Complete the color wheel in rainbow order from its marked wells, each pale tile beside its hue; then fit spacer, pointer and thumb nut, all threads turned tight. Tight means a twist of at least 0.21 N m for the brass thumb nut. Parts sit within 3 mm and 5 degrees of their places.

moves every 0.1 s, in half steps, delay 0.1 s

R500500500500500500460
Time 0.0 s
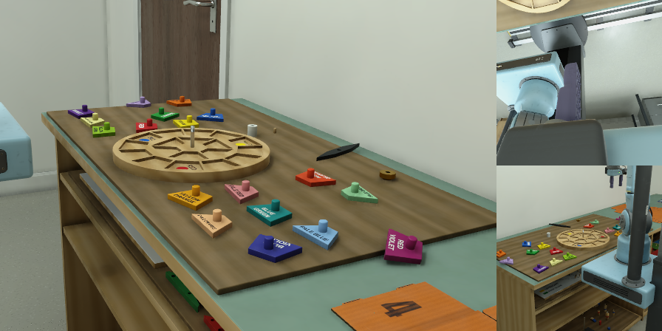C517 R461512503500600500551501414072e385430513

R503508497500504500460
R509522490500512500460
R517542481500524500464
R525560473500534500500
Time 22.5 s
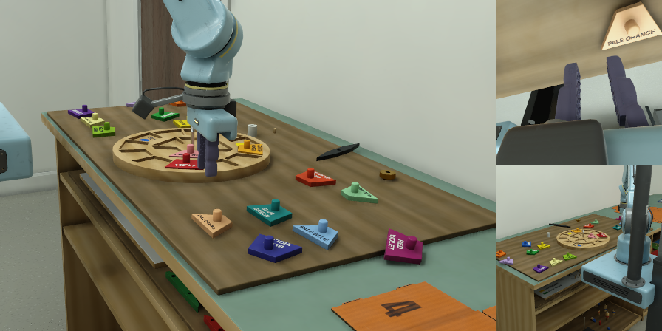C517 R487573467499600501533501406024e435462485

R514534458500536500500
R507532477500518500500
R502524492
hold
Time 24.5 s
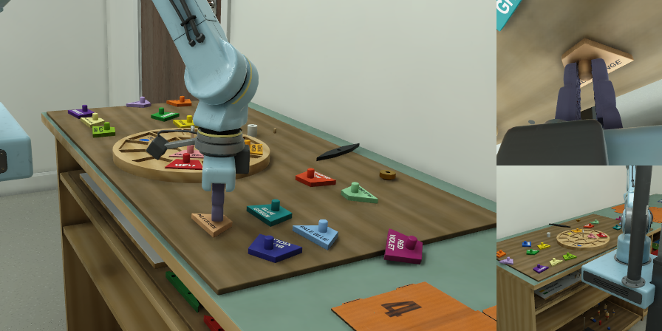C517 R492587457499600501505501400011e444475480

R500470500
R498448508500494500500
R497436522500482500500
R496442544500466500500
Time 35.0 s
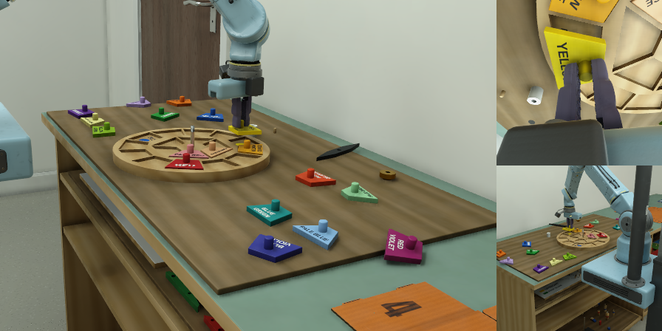C517 R499578553500600501424500436011e441470549

R502526500
R500520500
R500518500
R500516500
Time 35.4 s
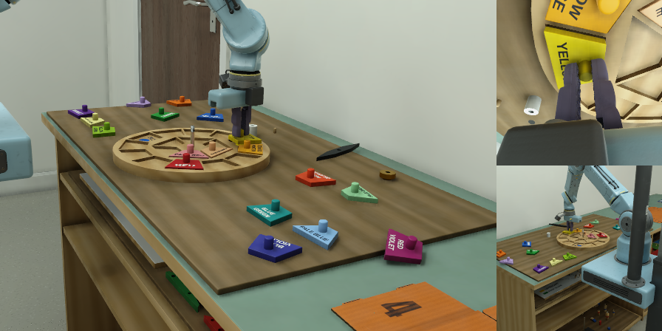C517 R499583553500600501424500435011e443473549

hold
R500502500
hold
hold
R500502500498500500513
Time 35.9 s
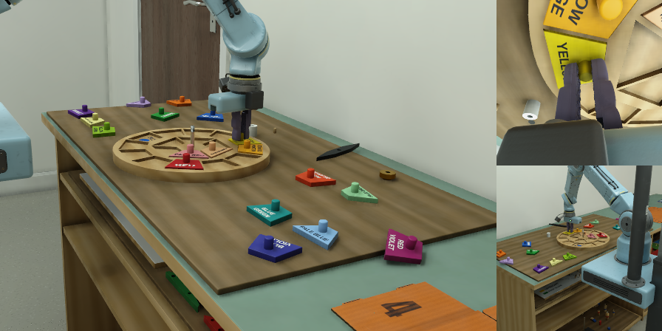C517 R499584553500600501424500435011e443473549

hold
hold
hold
R502484502
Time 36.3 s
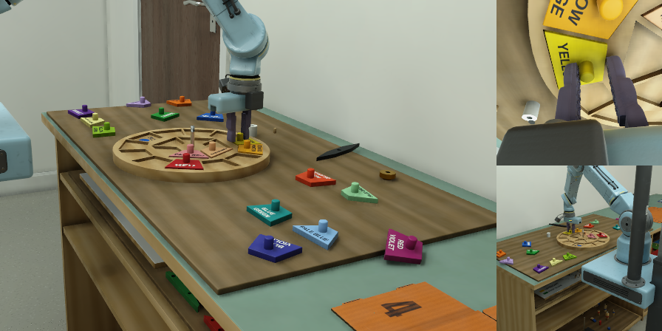C517 R499584553500600500424500435024e443474550

R503458503
R498446518500488500500
R486456544500470500500
R477474573500454500500
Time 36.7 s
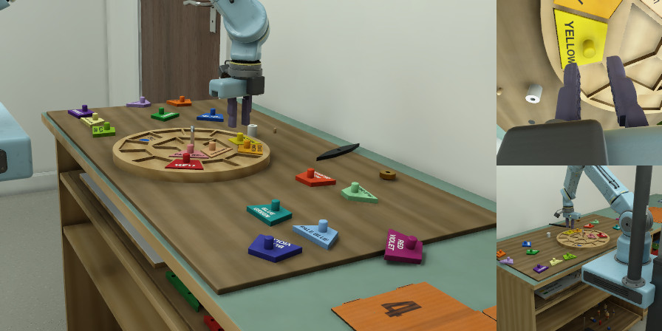C517 R498575558500600500431500428024e439468550

R471488590500440500500
R467496599500434500500
R466500603500432500500
R467500601500432500500
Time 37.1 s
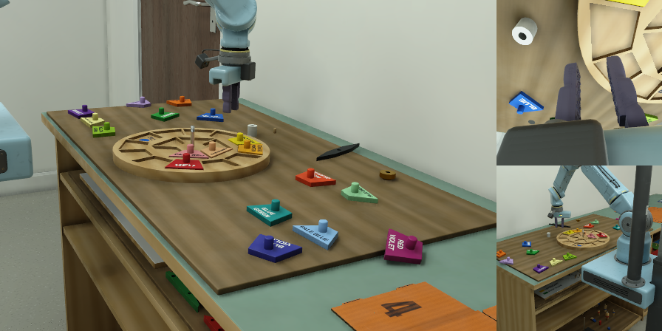C517 R491573578500600500471500404024e434467557

R467502601502432500500
R467500601502432500500
R467500599500434500500
R467502599500434500500
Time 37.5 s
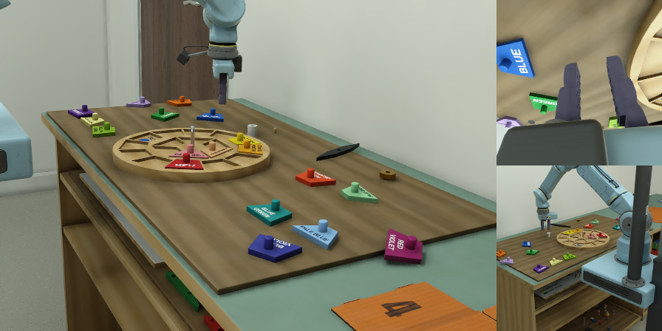C517 R484573600500600501522501402024e432470564

R467502601500434500500
R471510592500440500500
R475524574500450500500
R485532548500466498500
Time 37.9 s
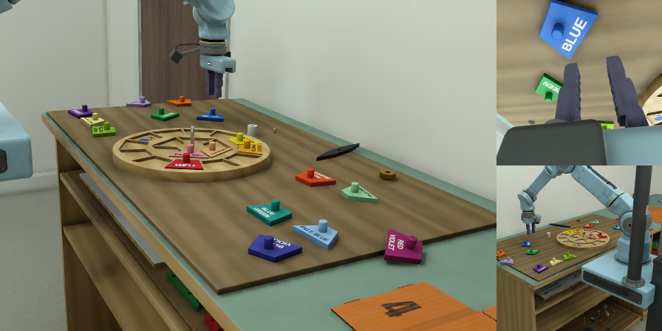C517 R477576619499600500562501422024e431476572

R493532523502484498500
R496524509502494500500
R500512502
hold
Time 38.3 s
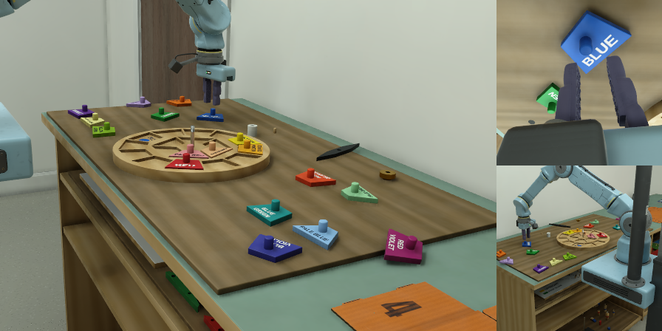C517 R476581622499600501568501427024e432480574

hold
R505514505
R509526512
R508530510
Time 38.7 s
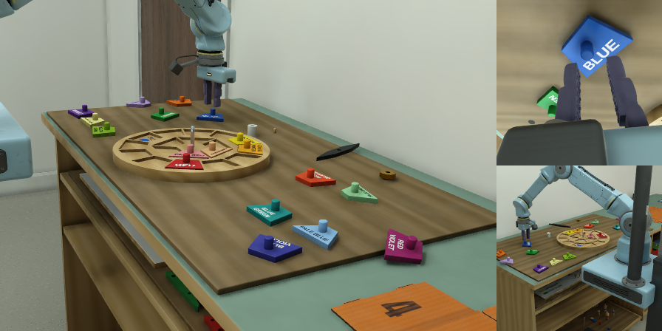C517 R477584624499600501568501427024e433483575

R504522501500500500497
R502514498
R502510498500500500477
hold
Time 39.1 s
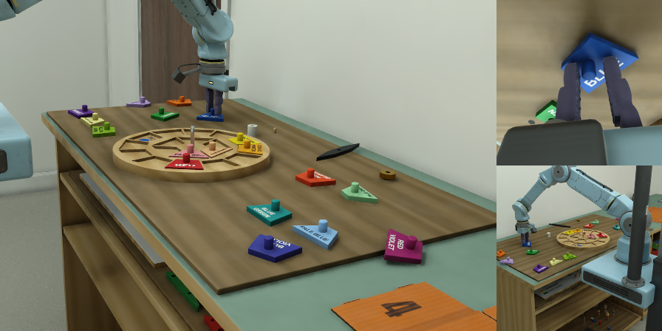C517 R478587624499600501568501427019e434485576

hold
hold
R500498500
R500480500
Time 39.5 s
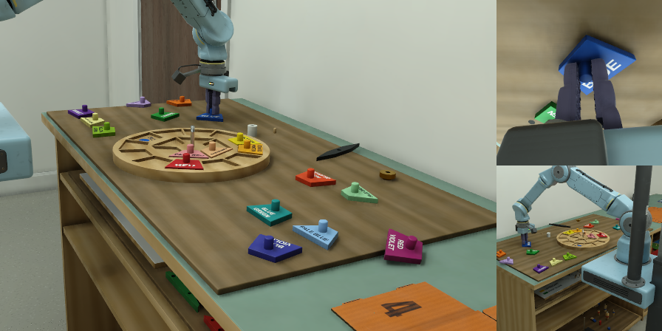C517 R478588624499600501568501427011e434485576

R500458498500502500500
R495438485500512498500
R487434466500526500500
R478448444500546500500
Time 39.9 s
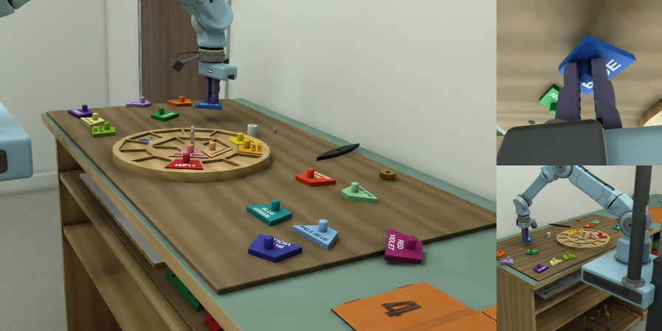C517 R477578621500600501564501423011e432480574

R471470421500562502500
R465488410500570502500
R467498410500572502500
R465500410500572502500
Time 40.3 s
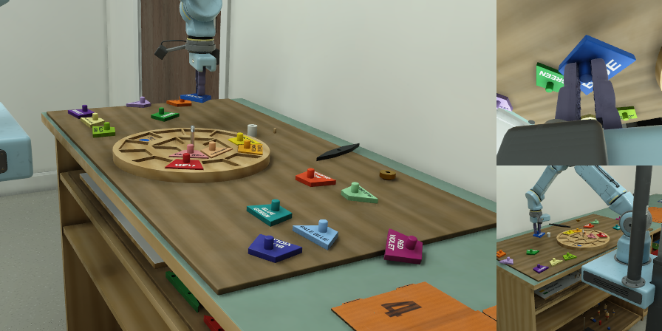C517 R470572602500600501515501401011e424463566

R466500408500572500500
R466500408500572500500
R467502410500572502500
R467500410500572502500
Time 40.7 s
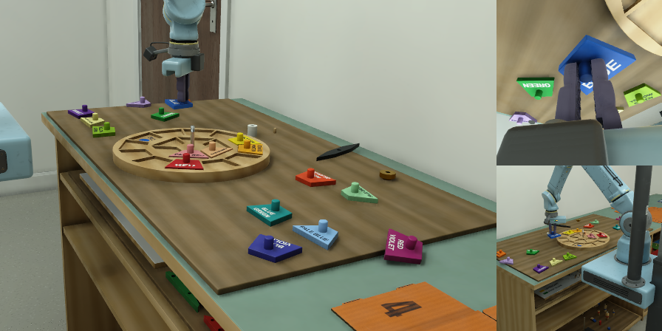C517 R463572582500600501462501408011e419456560

R467500410500570502500
R465500410500570502500
R467502410498570502500
R470506423498562500500
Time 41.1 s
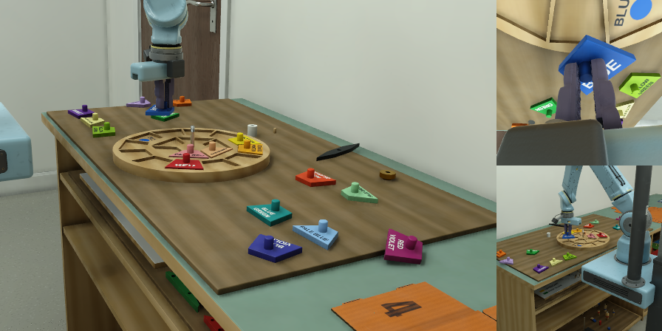C517 R457572565500600501424500435011e416451555

R477514437500550500500
R485522458500532500500
R492524480500516502500
R497516495
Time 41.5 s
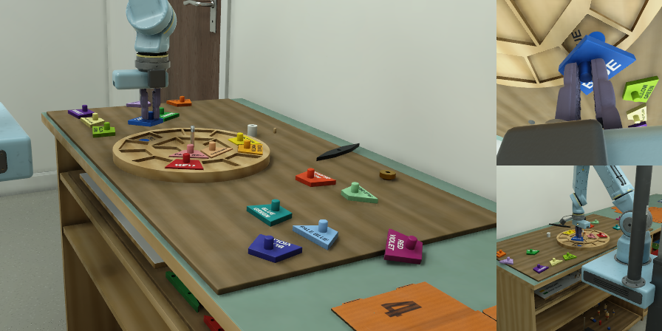C517 R453576553500600501407500463011e418451551

R500506500500500500500
hold
hold
R500506498500502500500
R503512497
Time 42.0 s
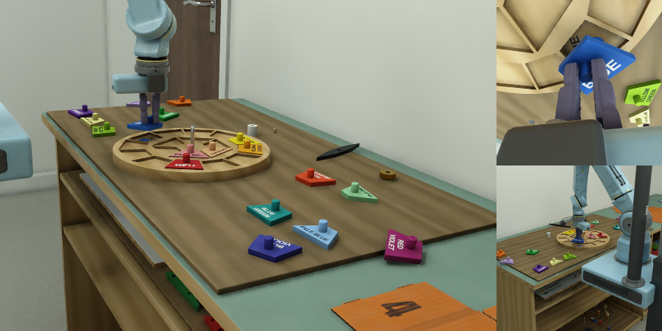C517 R453577553500600501407500464011e419452551

R503516497
R502518498
R500516500
R500514500
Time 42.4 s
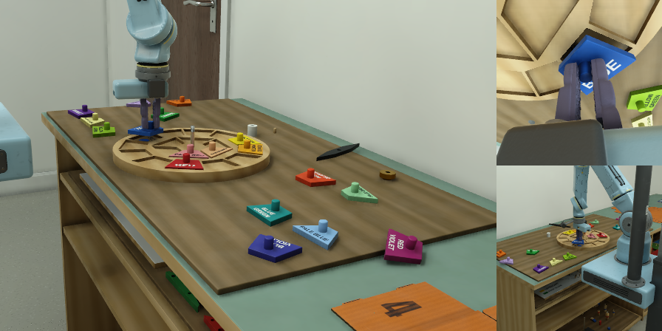C517 R453581552500600500407500464011e423454551

R500514500
R500516500
R500510500
R500504500
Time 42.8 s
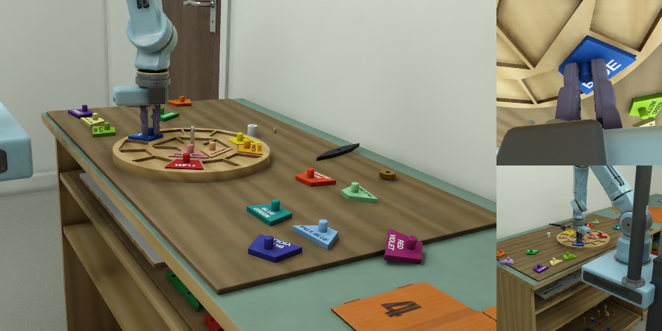C517 R453584552500600500407500464011e425456551

hold
hold
R500502500498500500514
hold
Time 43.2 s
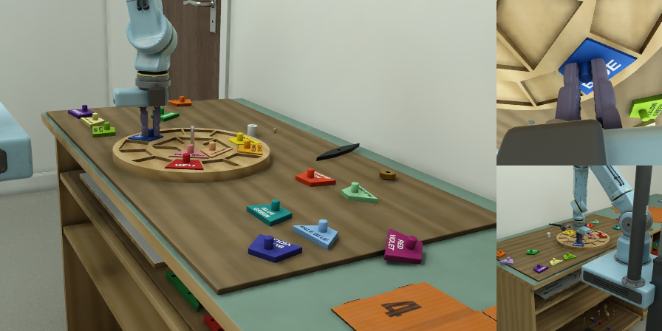C517 R453584552500600500407500464011e425456552

hold
hold
hold
hold
R502484500
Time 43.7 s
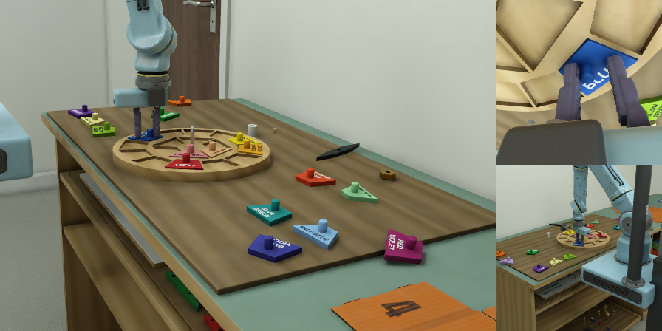C517 R453584552500600500407500464025e425456552

R504458501
R502446517500498500500
R498456545500492500500
R496474573500488500500
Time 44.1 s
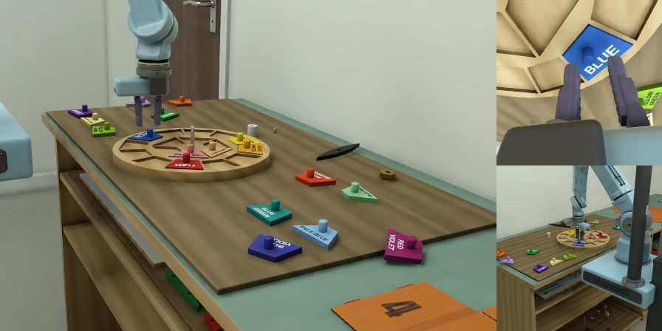C517 R453576555500600500407500463025e416451555

R492488588500484500500
R492496597500482500500
R493500601500480500500
R493500603502480500500
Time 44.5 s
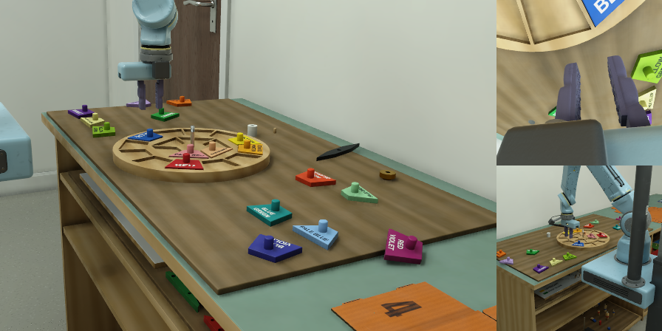C517 R451573574500600500412500452025e409453565

R491500603502480500500
R491500601500482500500
R491500601500482500500
R493500601502480498500
